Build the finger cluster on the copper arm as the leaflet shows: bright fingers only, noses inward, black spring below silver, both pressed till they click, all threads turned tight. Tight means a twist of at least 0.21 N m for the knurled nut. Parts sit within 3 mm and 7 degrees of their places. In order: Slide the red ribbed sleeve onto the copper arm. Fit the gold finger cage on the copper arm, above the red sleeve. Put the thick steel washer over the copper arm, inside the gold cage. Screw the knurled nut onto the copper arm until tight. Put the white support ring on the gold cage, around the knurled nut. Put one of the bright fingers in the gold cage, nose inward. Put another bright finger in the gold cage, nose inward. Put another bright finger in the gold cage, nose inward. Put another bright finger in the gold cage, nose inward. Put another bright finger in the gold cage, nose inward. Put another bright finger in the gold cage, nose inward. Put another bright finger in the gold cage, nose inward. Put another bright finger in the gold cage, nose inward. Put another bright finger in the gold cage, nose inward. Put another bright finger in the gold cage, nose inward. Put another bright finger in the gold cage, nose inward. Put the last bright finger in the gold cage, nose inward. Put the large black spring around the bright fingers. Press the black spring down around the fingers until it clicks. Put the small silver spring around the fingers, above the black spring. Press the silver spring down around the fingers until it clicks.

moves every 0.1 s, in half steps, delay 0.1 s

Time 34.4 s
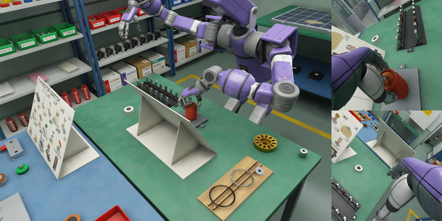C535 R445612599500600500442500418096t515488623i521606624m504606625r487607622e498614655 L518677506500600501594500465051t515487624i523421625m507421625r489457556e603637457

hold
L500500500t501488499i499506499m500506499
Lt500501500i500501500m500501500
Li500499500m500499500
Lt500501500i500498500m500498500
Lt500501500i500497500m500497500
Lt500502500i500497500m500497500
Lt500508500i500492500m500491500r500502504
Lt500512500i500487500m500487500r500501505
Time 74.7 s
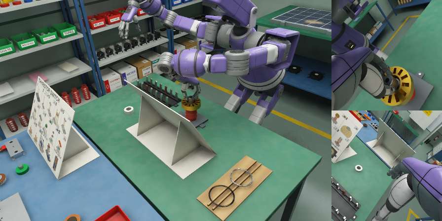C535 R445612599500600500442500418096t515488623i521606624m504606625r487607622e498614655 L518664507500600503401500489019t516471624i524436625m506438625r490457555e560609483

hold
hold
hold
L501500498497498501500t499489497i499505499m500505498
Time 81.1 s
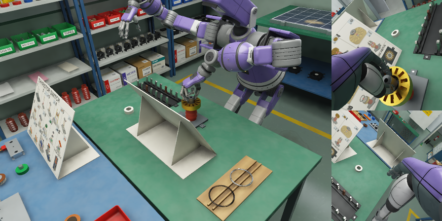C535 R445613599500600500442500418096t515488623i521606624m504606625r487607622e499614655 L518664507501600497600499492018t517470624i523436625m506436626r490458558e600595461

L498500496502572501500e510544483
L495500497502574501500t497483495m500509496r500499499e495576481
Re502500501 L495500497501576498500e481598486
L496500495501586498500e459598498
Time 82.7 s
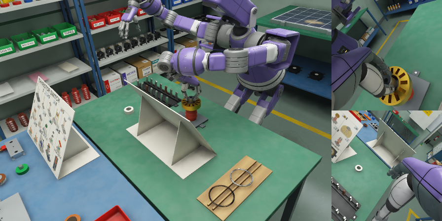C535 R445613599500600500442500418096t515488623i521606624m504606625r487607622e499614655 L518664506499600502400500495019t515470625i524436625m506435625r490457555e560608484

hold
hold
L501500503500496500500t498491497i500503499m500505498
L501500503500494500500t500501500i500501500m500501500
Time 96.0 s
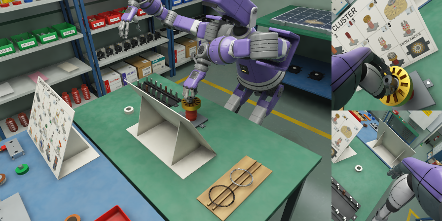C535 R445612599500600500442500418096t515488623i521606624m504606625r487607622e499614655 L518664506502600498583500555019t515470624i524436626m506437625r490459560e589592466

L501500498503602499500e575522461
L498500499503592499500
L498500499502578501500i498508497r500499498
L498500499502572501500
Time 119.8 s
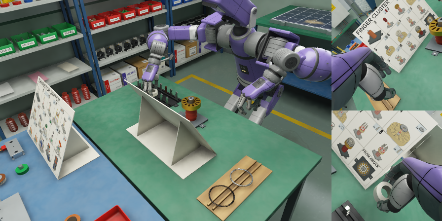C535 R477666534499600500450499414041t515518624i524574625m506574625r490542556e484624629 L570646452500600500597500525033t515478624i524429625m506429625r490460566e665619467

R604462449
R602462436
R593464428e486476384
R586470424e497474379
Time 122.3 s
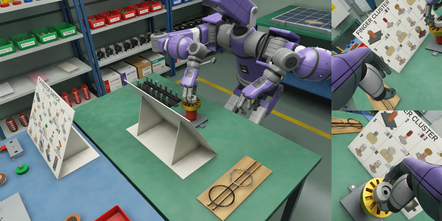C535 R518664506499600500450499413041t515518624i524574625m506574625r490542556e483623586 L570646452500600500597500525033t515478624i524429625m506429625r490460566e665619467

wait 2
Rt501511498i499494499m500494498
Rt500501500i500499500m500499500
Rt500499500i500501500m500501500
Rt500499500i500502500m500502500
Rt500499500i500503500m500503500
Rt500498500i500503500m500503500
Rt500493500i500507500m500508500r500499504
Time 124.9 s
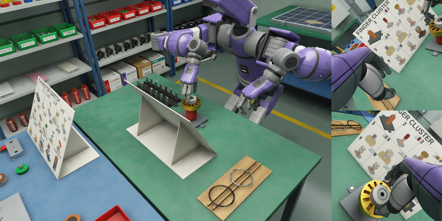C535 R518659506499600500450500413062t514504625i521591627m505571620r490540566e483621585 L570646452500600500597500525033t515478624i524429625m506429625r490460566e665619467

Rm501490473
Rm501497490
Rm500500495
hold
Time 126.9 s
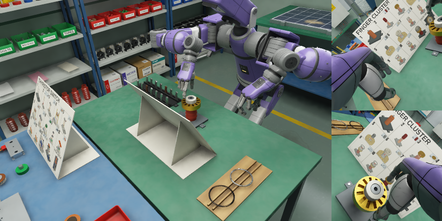C535 R513657512498600500460499409049t515501624i515586625m506544574r490540566e481620599 L570646452499600500597501525033t515478624i524429625m506429625r490460566e665619467

R465510537501460498500t500513500i500488500
R466510536500460500500t500511500i500488500
R469510535500460500500t500510500i500489500
R469510535501458498500t500509500i500495500
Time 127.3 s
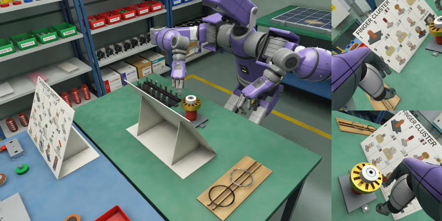C535 R506659520499600500488500401028t515515624i515572626m506544574r490540566e481623615 L570646452500600500597500525033t515478624i524429625m506429625r490460566e665619467

R470510533501460498500t500510500i500495500
R471510532498460499500t500503500i500498500
R471510532500460500500t501504499i501491498m500500499r500500499
R470512533500458500500t500501500i500499500m501500500r501500500
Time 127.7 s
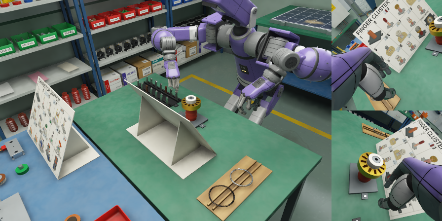C535 R499661527500600499519499402016t515524625i515566626m506544574r490540566e483625624 L570646452500600500597500525033t515478624i524429625m506429625r490460566e665619467

R470514533500458500500t500503499i500497499
R469520532500458500500t501510498i501492498m500500499r500500498
R472526530500460500500t500503500i499502500m500500501r499500500
R476532528502464501500t500505499i500497499m500500499r500500499
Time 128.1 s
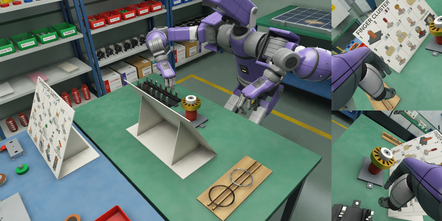C535 R493665534500600499548499412007t516530623i516559624m506544573r490540565e484628627 L570646452500600500597500525033t515478624i524429625m506429625r490460566e665619467

R479536522502472501500t499497501i499507501m500500501r500500501e500506500
R486538515500480500500i499504501
R492534509500490500500
R494534506
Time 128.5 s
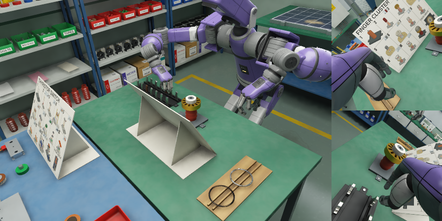C535 R489672539500600499563499423010t515529624i515563625m507544574r490540566e484630628 L570646452500600500597500525033t515478624i524429625m506429625r490460566e665619467

R496530502502500501500
R499528502
R500522500
R500518500
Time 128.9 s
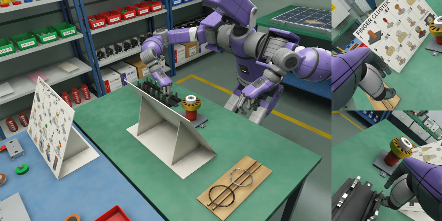C535 R488679539500600500564500423012t515528624i515565625m507544574r490540566e484632628 L570646452500600500597500525033t515478624i524429625m506429625r490460566e665619467

R500510500
hold
hold
R501500498t500502500i500497500
R501502498t500505500i501495500
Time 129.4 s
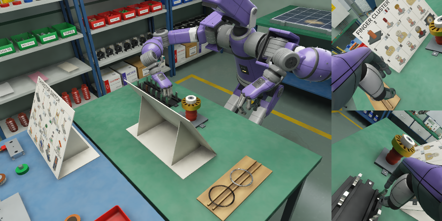C535 R488681539500600500564500423012t515528624i515565625m507544574r490540566e485633628 L570646452500600500597500525033t515478624i524429625m506429625r490460566e665619467

R501502498
Rt500504500i501495500
Rt500503500i500495500
Rt500503500i500495500
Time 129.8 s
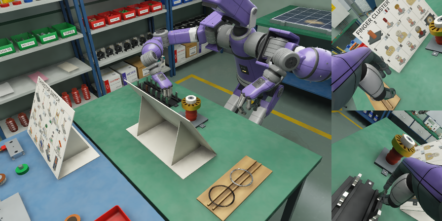C535 R489681539500600500564500423004t515533624i516560626m506544574r490540566e485633628 L570646452500600500597500525033t515478624i524429625m506429625r490460566e665619467

Rt500501500i500498499
Rt501505499i501494498m500500499r500500499
R502494501t501510497i502491496m500500497r500500497
R505462496500510500500t501511496i502489496
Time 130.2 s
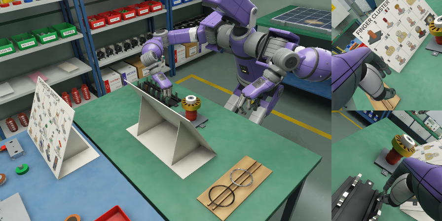C535 R489681539500600500564500423003t515533624i516558625m506544574r490540565e485633628 L570646452500600500597500525033t515478624i524429625m506429625r490460566e665619467

R513428489500522500500t501512496i502489496m500500497r500500497
R533416476500544500500m500500497r500500497
R551416459500568500500m500500497e497458498
R560430452498574499500m500500497r500500497e493460481
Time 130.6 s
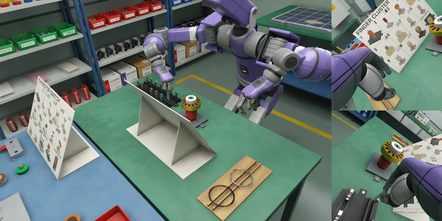C535 R492668536500600500549500413002t515534624i516557625m507544570r490540562e484629629 L570646452500600500597500525033t515478624i524429625m506429625r490460566e665619467

R564442450498572499500e487464459
R568442446498574499500m500500497r500501497
R573440442498576499500
R572454443498560499500
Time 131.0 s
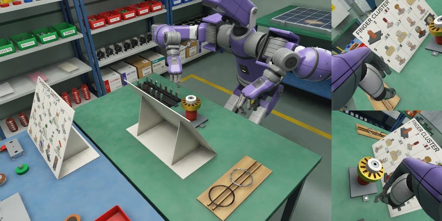C535 R506654525499600500495500400002t515534624i516557625m507544567r490540559e482620619 L570646452500600500597500525033t515478624i524429625m506429625r490460566e665619467

R565478448498534499500m500500497r500501498
R547506461498514499500
R523532481
R508534495
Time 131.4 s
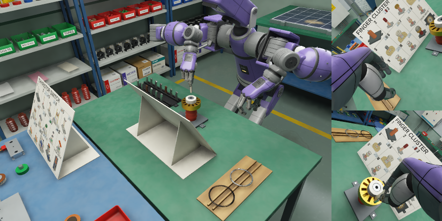C535 R520649514500600499466499406002t515534624i516557625m507544564r490542556e481614597 L570646452500600500597500526033t515478624i524429625m506429625r490460566e665619467

hold
R500502500500500500500
hold
hold
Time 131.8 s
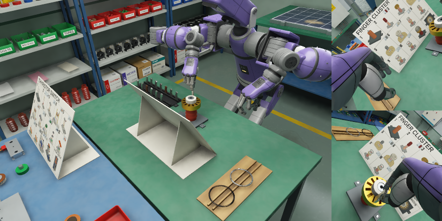C535 R521653514500600499466499406002t515534624i516557625m507544563r490542556e481616596 L570646452500600500597500525033t515478624i524429625m506429625r490460566e665619467

R499502497500506500500
R499506495500512500500e502490489
R500506496
R501506498
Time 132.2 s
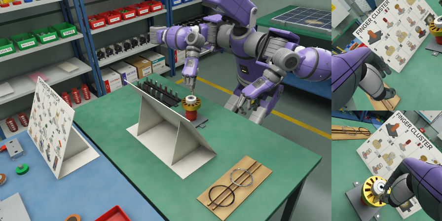C535 R521654513500600499461499408002t515534624i516557625m507544563r490542556e481616594 L570646452500600500597500526033t515478624i524429625m506429625r490460566e665619467

R500508500501502498500
R499508502 L500500500
R500504500500500500500
hold
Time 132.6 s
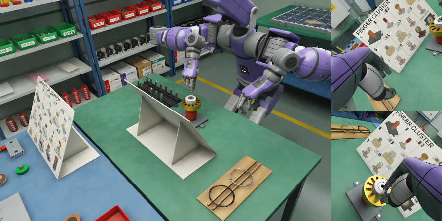C535 R521656513500600499460499408002t515534624i516557625m507544563r490542556e481616594 L570646452500600500597500525033t515478624i524429625m506429625r490460566e665619467

hold
hold
R500510500t501506499i500495499r500501500
R500516500499502497500t500501500i500499500r500500499
R499514502t500499500i500501500r500499500
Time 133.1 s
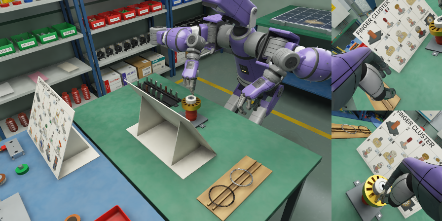C535 R521658513501600499460499408003t515534624i516559626m507544563r490543556e481617594 L570646452500600500597500525033t515478624i524429625m506429625r490460566e665619467

Rt500498500i500501500r500499500
R500502500t500498499i500502499
Rt500497500i500502500
Rt500497500i500503500
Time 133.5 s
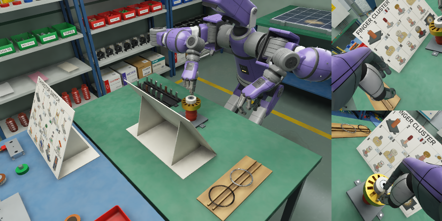C535 R521658513501600499459499409006t515532624i516560625m507544563r490542555e481618595 L570646452500600500597500525033t515478624i524429625m506429625r490460566e665619467

Rt500498500
R500494500i499503500m500501504r500499505
R497460505500490500500i499503500m500499504r500500507
R491432515500476500500m500499508r500499507
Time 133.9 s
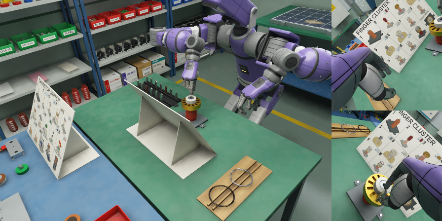C535 R521657513502600499461500408010t515529624i516563625m507544565r490541558e481618595 L570646452500600500597500526033t515478624i524429625m506429625r490460566e665619467

R475462548502454501500r500500506
R460506581502432501500t501499501m500500505r500499504
R456542591500424500500
R458560584500422500500m499500502
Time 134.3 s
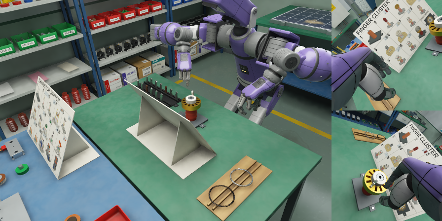C535 R514652526500600500500500400011t515529624i515565626m507543572r490540565e481618612 L570646452500600500597500525033t515478624i524429625m506429625r490460566e665619467

R460568581500422500500
R458574584500422500500e528526578
R461576575500440500500m500501501e523518554
R470576561502460501500
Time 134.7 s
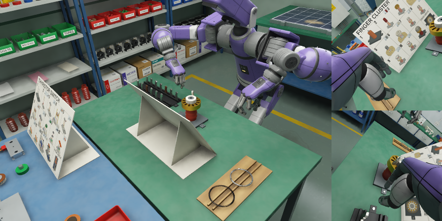C535 R505667543500600499554499416011t515528625i515565626m506543573r490540566e486626634 L570646452500600500597501525033t515478624i524429625m506429625r490460566e665619467

R483568539502478501500
R491556518
R496536507
hold
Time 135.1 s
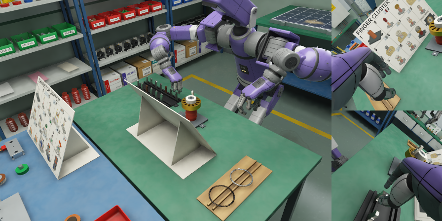C535 R502680551500600500565500424011t515528625i515565626m506544574r490540566e489630640 L570646452500600500597500526033t515478624i524429625m506429625r490460566e665619467

R500502500
hold
Rt500502500i500498500
Rt499506500i500495500
R501500498i500495500
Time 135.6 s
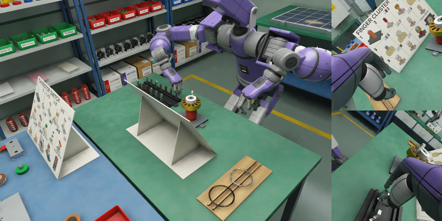C535 R502681551500600500565500424009t515530625i515564626m506544574r490540566e489630640 L570646452500600500597500525033t515478624i524429625m506429625r490460566e665619467

Rt500506500i501494500
Rt500506500i501494500
Rt500504500i500499500
Rt500505498i500495498m500500499
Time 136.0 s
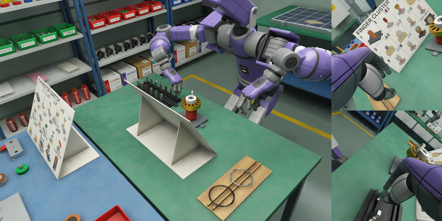C535 R502681550500600500565500424002t515535625i516560626m506544574r490540566e489630640 L570646452500600500597500525033t515478624i524429625m506429625r490460566e665619467

Rt501509496i501491496m500500497r500501498
Rt501512495i502487495r500500497
Rm500500497
R501472498500508500500m500500497r500500497
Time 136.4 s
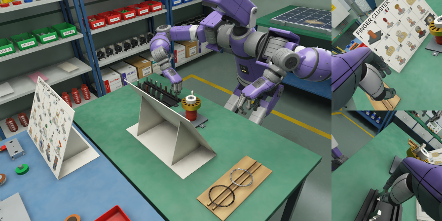C535 R502681551500600500565500424001t515535624i516559625m506544572r490540564e489630640 L570646452500600500597500525033t515478624i524429625m506429625r490460566e665619467

R503436495500522500500m500500497r500500497
R510412483500544500500m500500497
R519406469500568500500t502511497m500500497r500501497
R525414455500582500500e487464478
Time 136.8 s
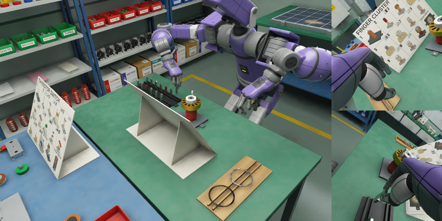C535 R504664547499600500537500407001t515535624i516559625m506544568r490540560e489625641 L570646452500600500597500525033t515478624i524429625m506429625r490460566e665619467

R531434446501580498500i502489497m500500497r500501497
R533446443498580499500
R534450441498582499500
R535450439498584499500t501512496m500500497r500501499
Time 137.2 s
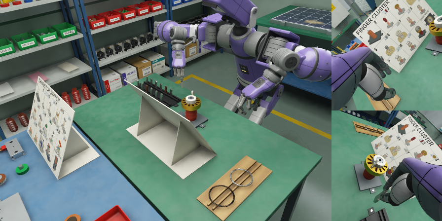C535 R510653536499600500484500401001t515535624i516559626m506544565r490541557e485620631 L570646452500600500597500526033t515478624i524429625m506429625r490460566e665619467

R538448434497586501500
R539448432499586502500e511416329
R539448432500586500500e544382344
R541460429500586500500e573368362
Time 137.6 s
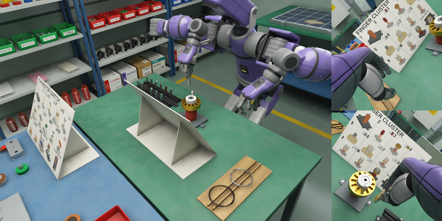C535 R518641522500600499428499431001t515535624i516559626m506544563r490542556e482607598 L570646452500600500597500526033t515478624i524429625m506429625r490460566e665619467

R542490427502582501500e591392370
R535524439502570501500e583436391
R516558465499540502500e543490433
R505570489497516501500
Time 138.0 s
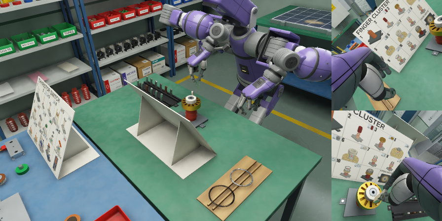C535 R526642508499600501402499479001t515536624i516559626m506544563r490542556e499585570 L571646452500600500597500526033t515478624i524429625m506429625r490460566e665619467

R500560500
R500540500
R500518500t502511497m500501500r500501499
hold
